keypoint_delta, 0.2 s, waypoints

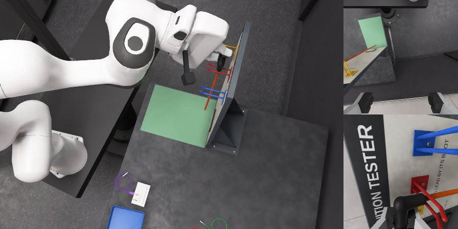R 110 644 353, 91 31 -27, -30 95 9, 17. L 175 545 569, 0 100 0, 42 0 91, 80. Camera 1955, -2 95 30, 100 3 0

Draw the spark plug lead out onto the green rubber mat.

R500500500495516501505484498
